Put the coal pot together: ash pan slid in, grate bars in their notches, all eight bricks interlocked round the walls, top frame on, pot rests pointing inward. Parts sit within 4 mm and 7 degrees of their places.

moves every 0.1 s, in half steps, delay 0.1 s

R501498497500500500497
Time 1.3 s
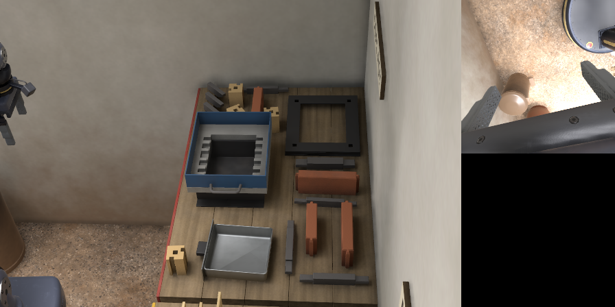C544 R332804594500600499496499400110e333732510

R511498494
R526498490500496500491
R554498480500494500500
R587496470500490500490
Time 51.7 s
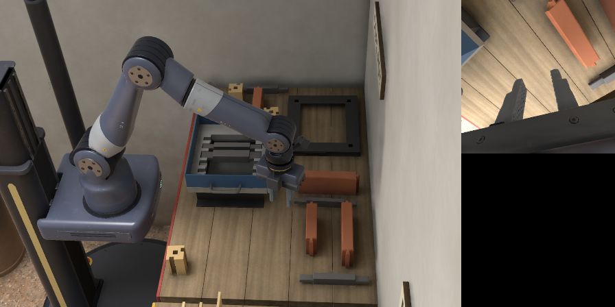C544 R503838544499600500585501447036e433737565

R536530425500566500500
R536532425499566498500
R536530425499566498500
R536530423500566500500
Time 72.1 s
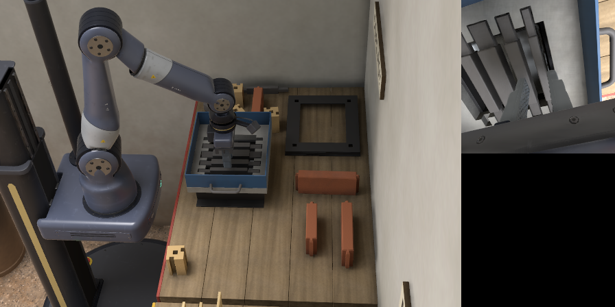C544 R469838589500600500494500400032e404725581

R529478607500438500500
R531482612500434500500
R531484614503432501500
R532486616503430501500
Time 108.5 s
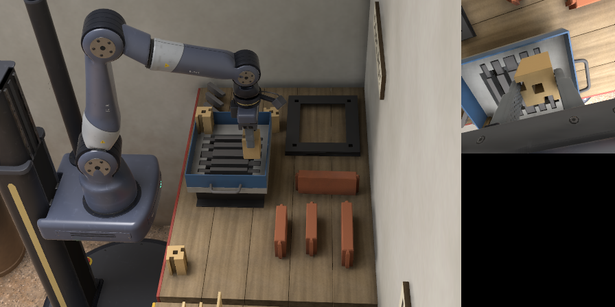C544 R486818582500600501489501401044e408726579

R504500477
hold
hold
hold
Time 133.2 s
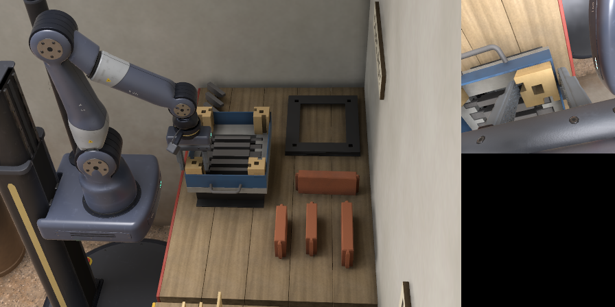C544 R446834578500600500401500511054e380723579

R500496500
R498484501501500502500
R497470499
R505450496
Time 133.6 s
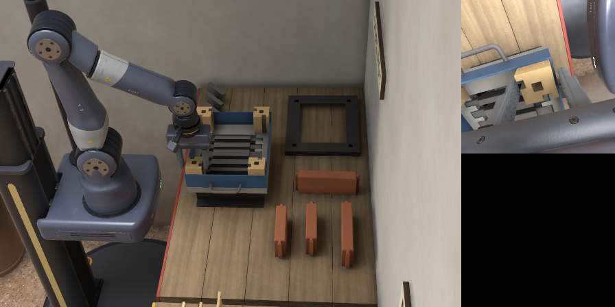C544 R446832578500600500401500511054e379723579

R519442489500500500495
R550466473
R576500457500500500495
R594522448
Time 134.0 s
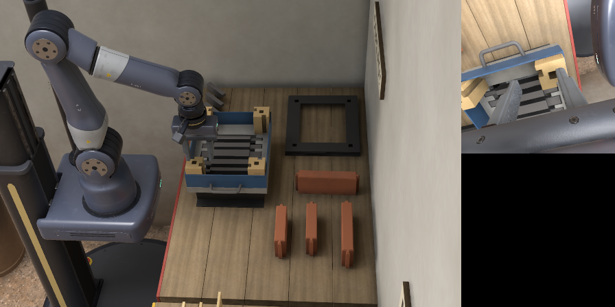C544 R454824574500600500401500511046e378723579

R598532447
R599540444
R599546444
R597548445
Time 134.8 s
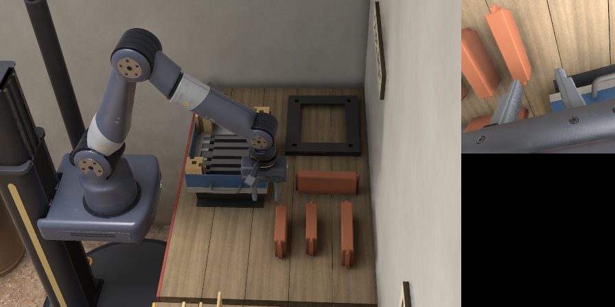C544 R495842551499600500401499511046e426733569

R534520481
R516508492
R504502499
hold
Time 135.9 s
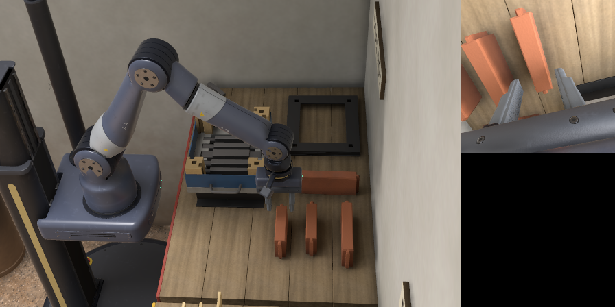C544 R501846548500600500401500511046e434738566

R499500498
R498510490
R499524481
R498542477
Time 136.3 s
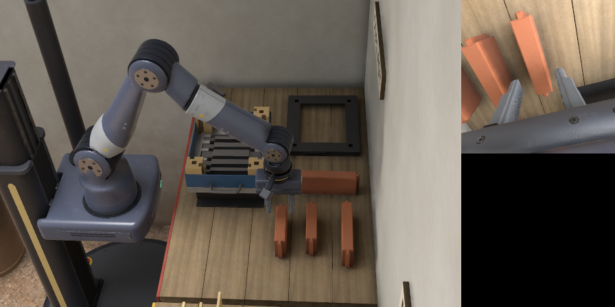C544 R501847546500600500401500511046e435738566

R498550477
R499542485
R498530494
R498516501
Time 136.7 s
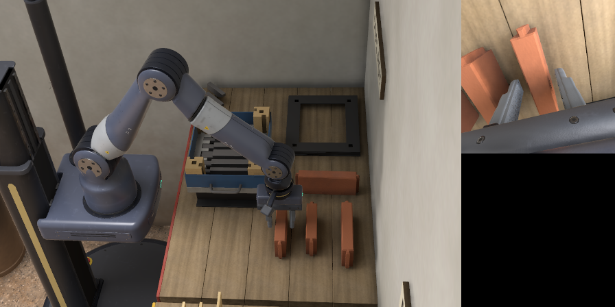C544 R501857543500600500401500511046e439742562

hold
hold
R497498499500500500460
R497498499500500500460
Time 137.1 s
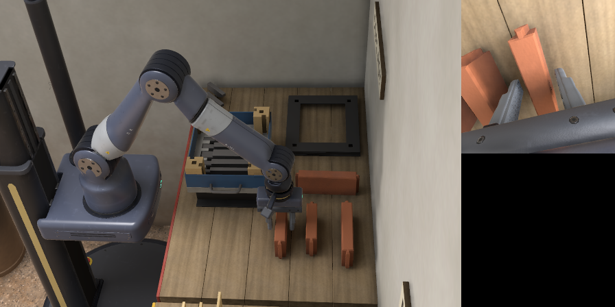C544 R501858543500600500401500511046e441743562

R498498501500500500460
R498498501500500500467
hold
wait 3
R498482501
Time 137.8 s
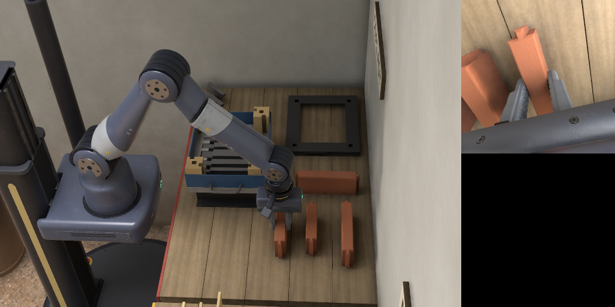C544 R501858543500600500401500511028e440743562

R496462501500498500500
R493428505500490500500
R489400510500484500500
R484380514499480498500
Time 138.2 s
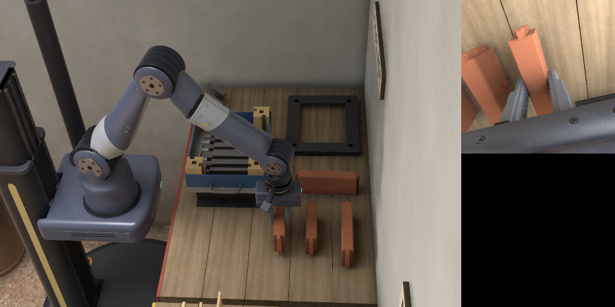C544 R500851543499600500400499507028e436740563

R480374516500478500500
R478372516500476500500
R479382518500474500500
R470414528500462500500
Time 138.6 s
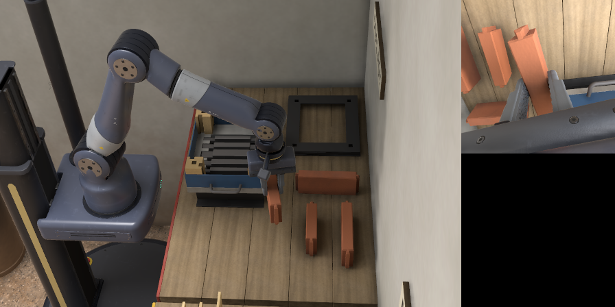C544 R497825547500600500400500491028e422731569

R462452535500450500500
R454480543500440500500
R449492547500434500500
R447496547500432500500
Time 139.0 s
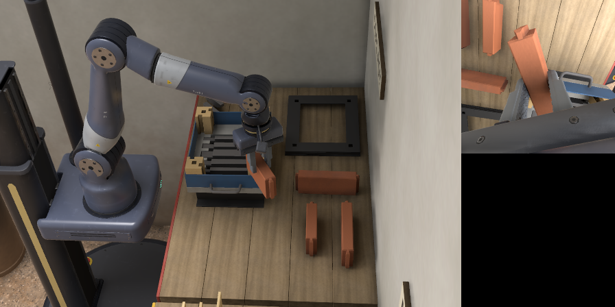C544 R489812554500600500410500457028e411727573

R445496548500430500500
R445498548501430502500
R447498547501432502500
R451498546500434500500
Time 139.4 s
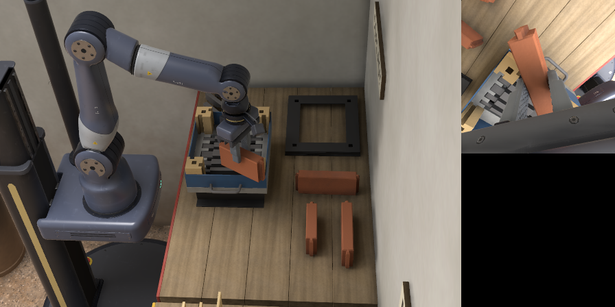C544 R478812565500600500444500417028e399724577

R456498542500440500500
R464504530500456500500
R476508517500472500500
R490506508
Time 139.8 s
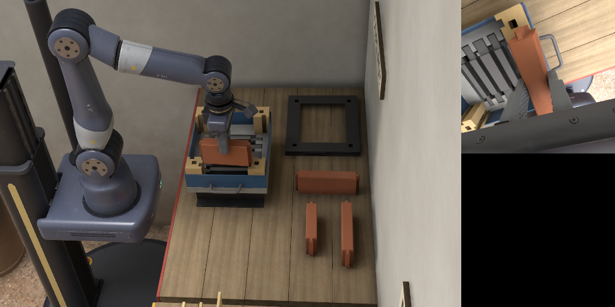C544 R468813574500600499484500401028e389723579

hold
R500498500501500502500
R499496498
hold
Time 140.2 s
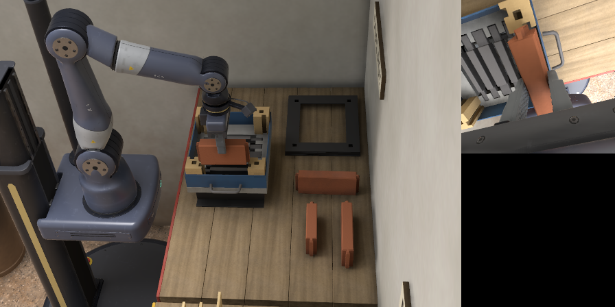C544 R467814575500600500490500401028e389723579

hold
hold
R500500500
R498504501
R497506499
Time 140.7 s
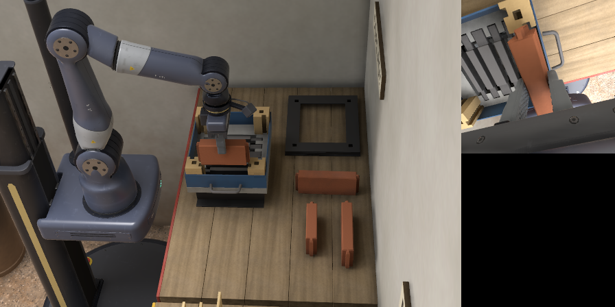C544 R467814575500600500489500401028e389723579

R499506498501500497500
R499508498
R498508501500500500500
R500508500
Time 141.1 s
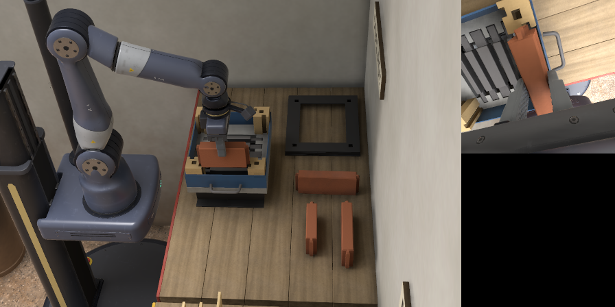C544 R467817575501600500489500401028e389723579

R500508500
R499508498
R497508499
hold
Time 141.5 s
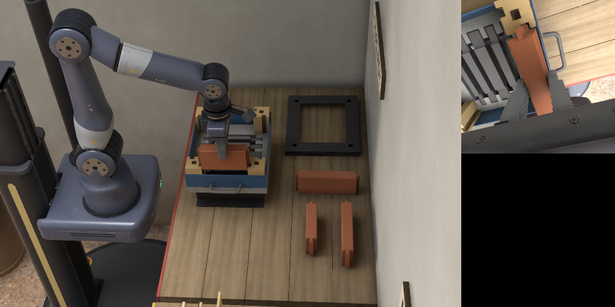C544 R467819575500600500489500401028e390723579

R500500500
hold
hold
hold
R497512499
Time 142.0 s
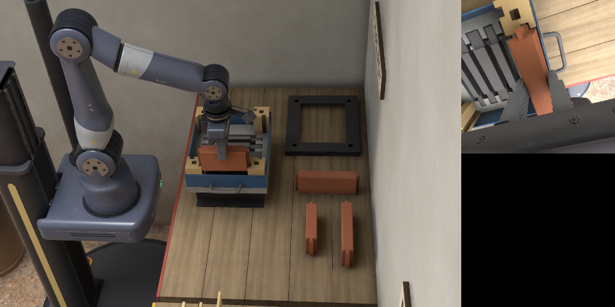C544 R467820575500600500489500401028e391723579

R497526499
R500538500
R500542500
R500542500
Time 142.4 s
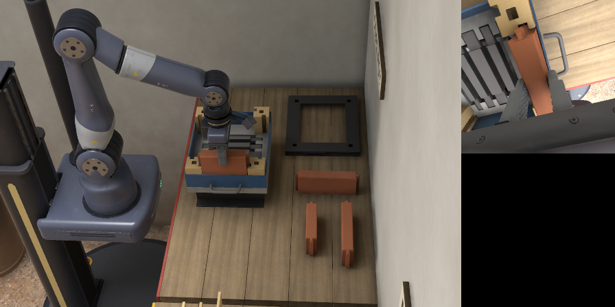C544 R467825575500600500489500401028e394723578

R499538498
R499526498
R497514499
R498504501
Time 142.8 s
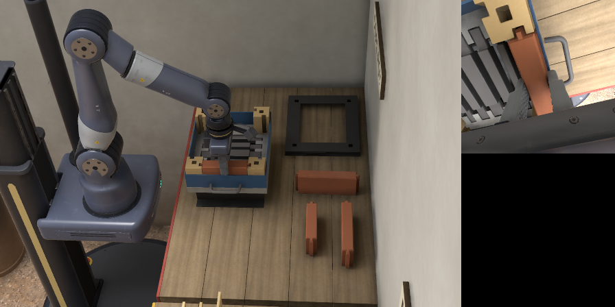C544 R467834575500600500489500401028e399724578

hold
hold
R499498498
hold
hold
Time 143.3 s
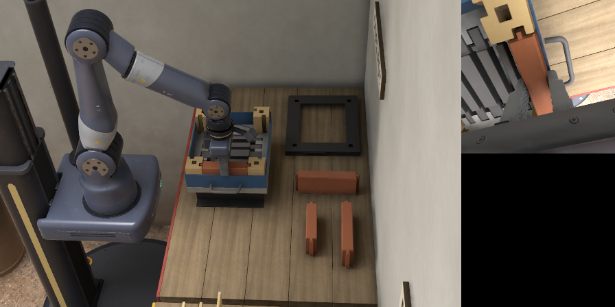C544 R467834575500600500490500401028e400724578

hold
R500500500500500500510
hold
hold
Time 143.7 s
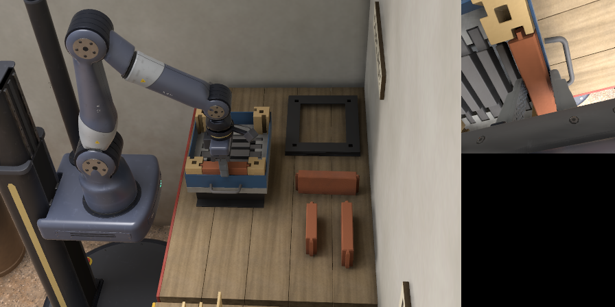C544 R467834575500600500489500401037e400724578

hold
R497494499
R497482499
R501466497
R507446495500496500500
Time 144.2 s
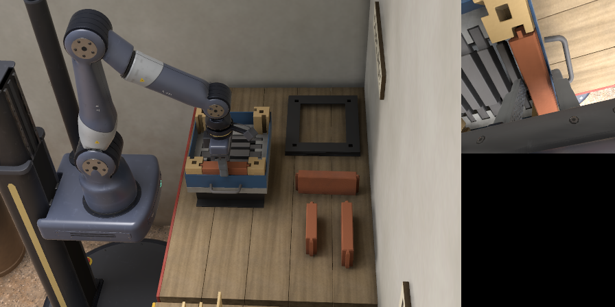C544 R467833575500600500489500401038e398724578

R520444486500486500505
R548468468500470500500
R574492452500456500505
R592506443500446500500
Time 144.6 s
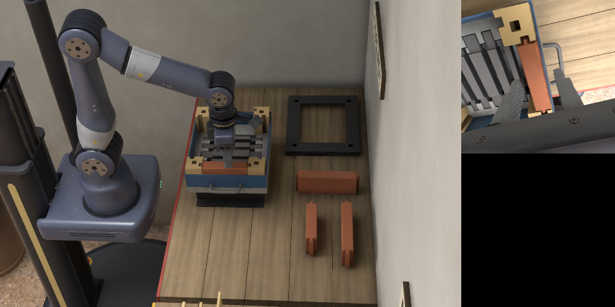C544 R472823572500600500501500400043e398724578

R599514438497442499500
R600520436497440499500
R596524437500442500500
R595528439500442500500
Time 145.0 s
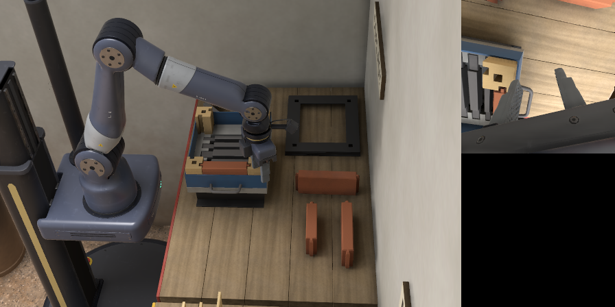C544 R493826558500600500542500409046e418729573

R595532439499442498500
R597534439499442498500
R595534439499442498500
R595534439499442498500
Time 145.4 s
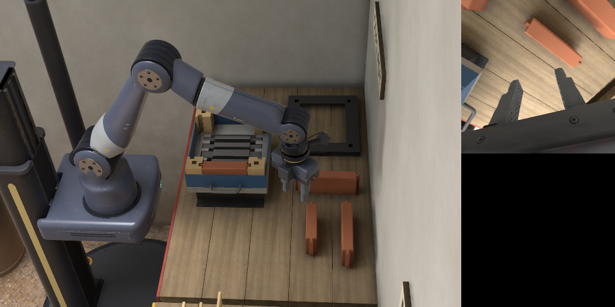C544 R514833545499600501577501436046e439741565

R593532440497444499500
R586530445497448499500
R574526452499454498500
R551518466499468498500
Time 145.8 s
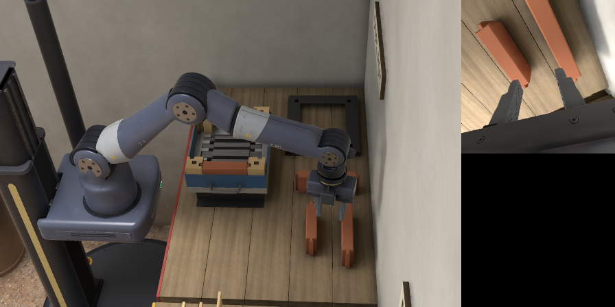C544 R534840532499600500596501472046e456760557

R529508481499482498500
R512502493499492498500
hold
hold
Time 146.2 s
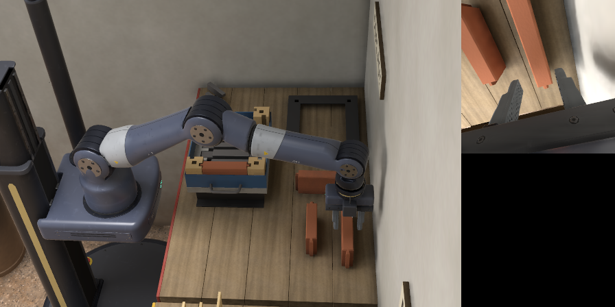C544 R542843527499600500599501489046e462771554

hold
R499506509
R501518521
R503532537
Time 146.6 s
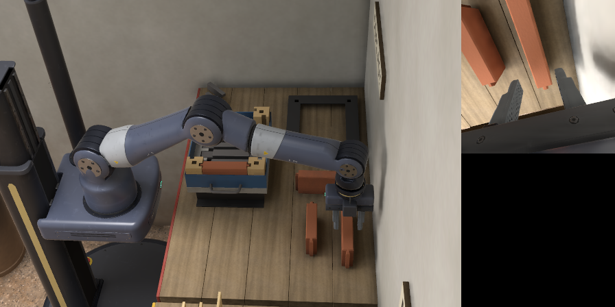C544 R542844528500600500599500489046e462771554

R506542545
R503546537
R501544525
R500534511
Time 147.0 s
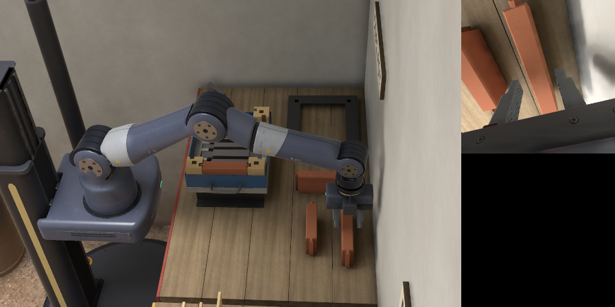C544 R543852536500600500599500489046e464772558

R499526503
R497512499
hold
hold
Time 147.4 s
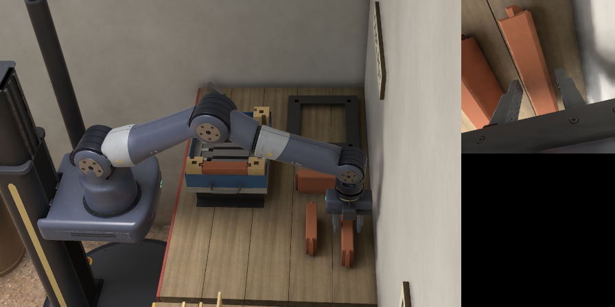C544 R543858537500600500599500489046e465774558

R498498501500500500460
R498498501500500500460
R500498500500500500460
R499498498500500500466
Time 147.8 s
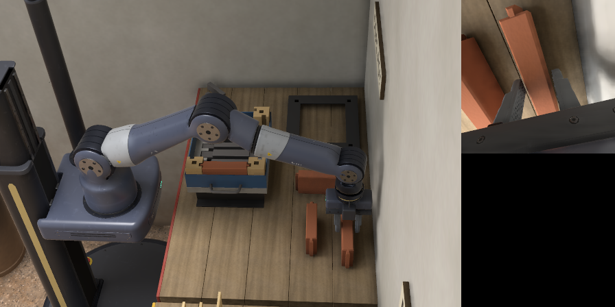C544 R543858537500600500599500489034e465774558

hold
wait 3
R496484501
R494466507
R480438522
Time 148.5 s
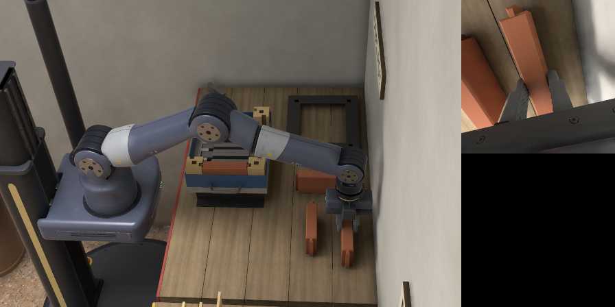C544 R543858537499600500599501489028e465773559

R465418538
R454406555
R445410565
R438422574
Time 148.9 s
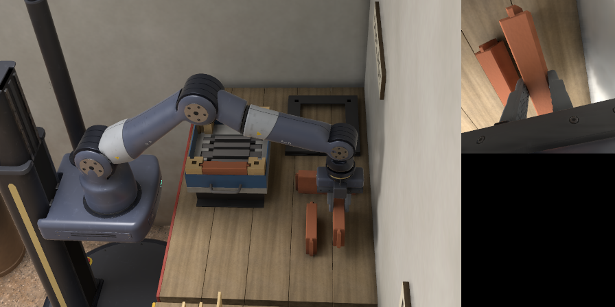C544 R537842545500600500599500489028e457759563

R430432583
R429440584
R429442584
R427442586
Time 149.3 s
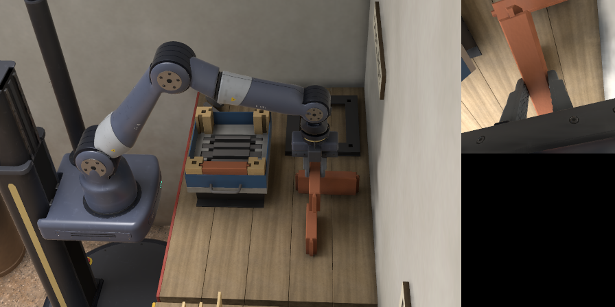C544 R523828562500600500599500489028e442743572

R427442586
R427444586500498500500
R427450586
R427466586
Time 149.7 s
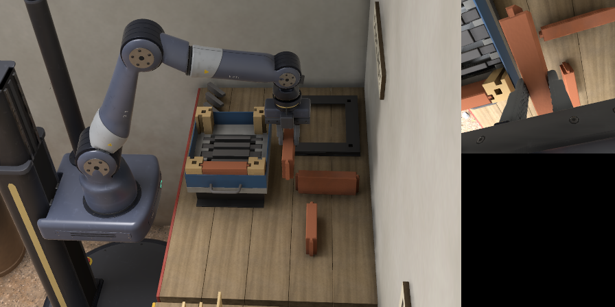C544 R508816581500600499599500489028e426732580

R431486579
R449500559
R469506537
R487504516
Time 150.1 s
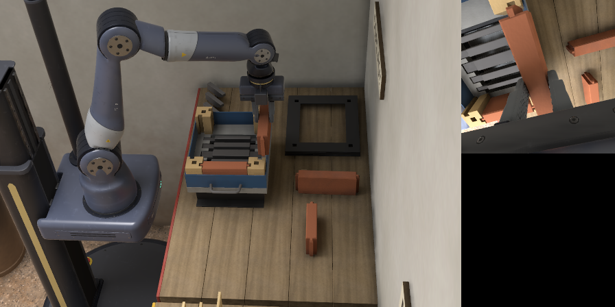C544 R494813598500600499599500489028e414728584

hold
hold
hold
hold
R497498499
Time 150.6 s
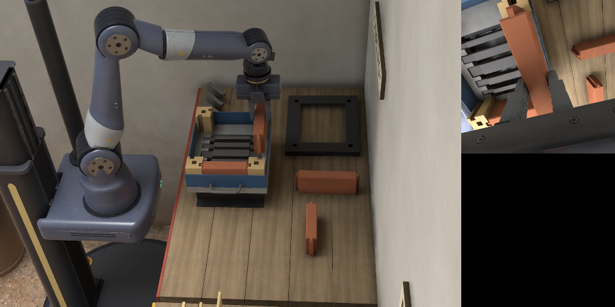C544 R492814600500600499599500489028e413727585

R497502499
R497506499
R499508498
R499506496
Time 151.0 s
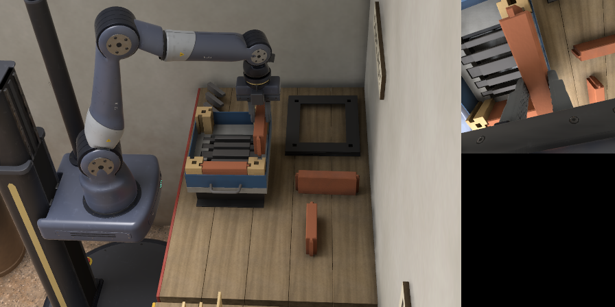C544 R492815600500600499599500489028e414728585

R497506497
R497506499
R500506500
R499506498
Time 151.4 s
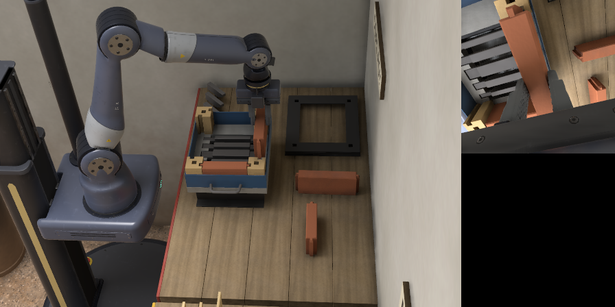C544 R492818600500600499599500489028e414728585

R497506499
R497504499
hold
hold
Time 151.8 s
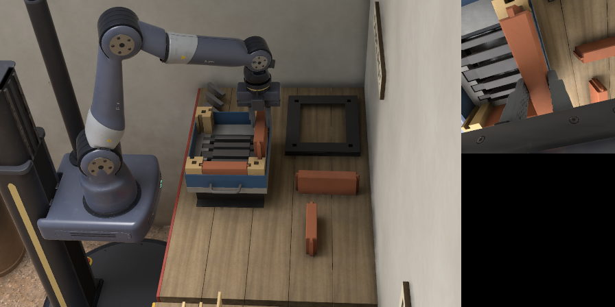C544 R492820600500600499599500489028e415728585

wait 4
R499496496
hold
hold
R497510499
R497524499
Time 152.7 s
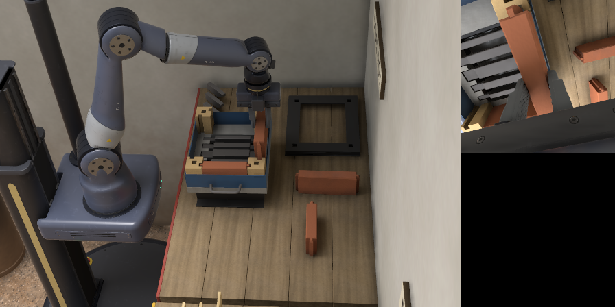C544 R492820600500600500599500489028e415728585

R497536499
R499540498
R499540498
R499536498
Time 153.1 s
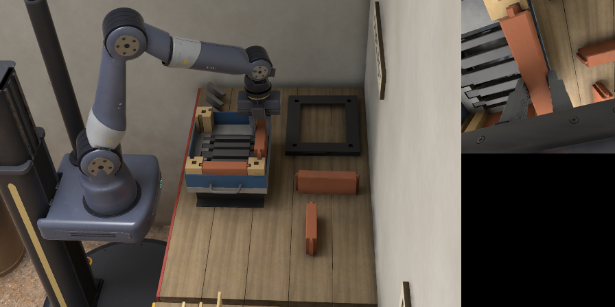C544 R492828600500600499599500489028e418729585

R497526499
R497512499
hold
R497500499
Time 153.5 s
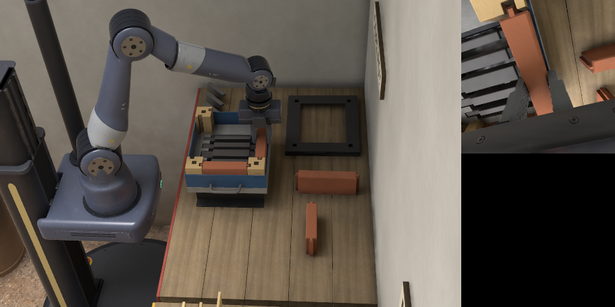C544 R492834600500600499599500489028e421730586

hold
hold
R499496498
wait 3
R497498499500500500510
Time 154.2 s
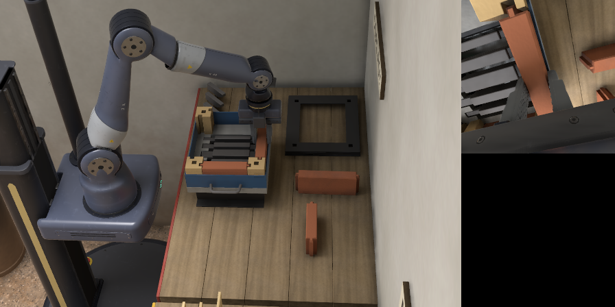C544 R492834600500600499599500489028e421731586

hold
hold
R500500500
R500494500
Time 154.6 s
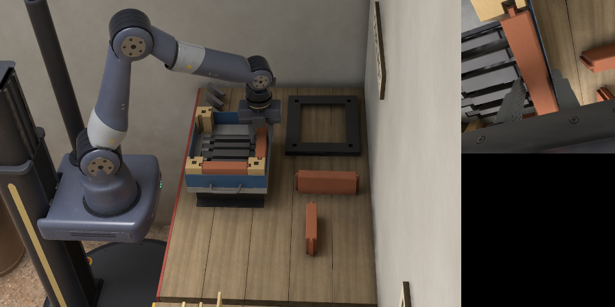C544 R492834600500600499599500489038e421730586

R499482498
R499462496
R501444487
R514444467501500497505
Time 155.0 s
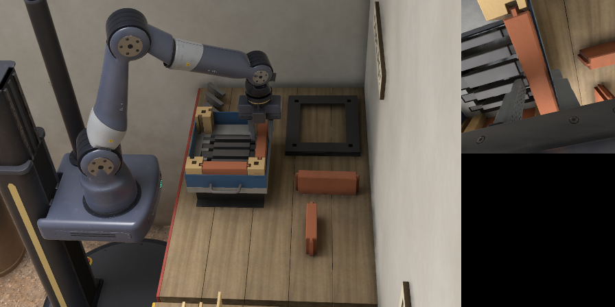C544 R492829599500600499599500489038e420730586

R529470434
R542498406500502500508
R549512390
R548522388
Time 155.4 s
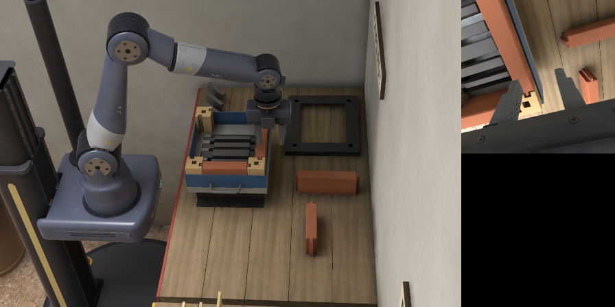C544 R499824583500600500599500489046e420730581

R548536388
R548548393
R547556395498502501500
R544556401
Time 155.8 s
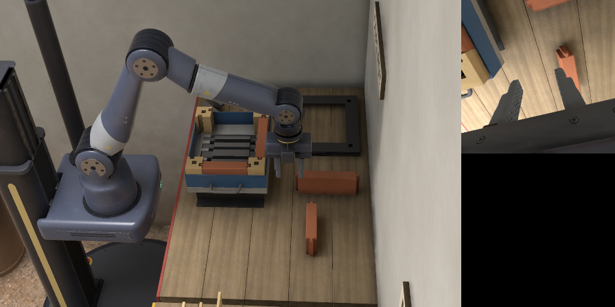C544 R510832560500600500599500488046e432736573

R542556406
R535548417499500498500
R527534439
R515520467
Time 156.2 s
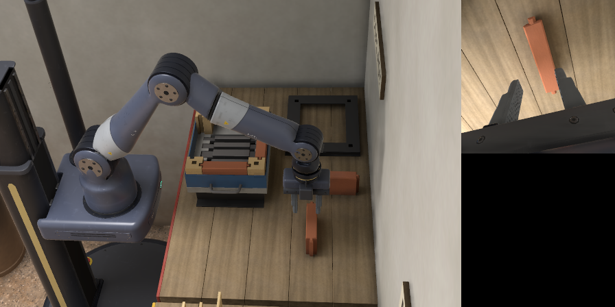C544 R518844540500600500599500488046e445746563

R506508487
hold
hold
hold
hold
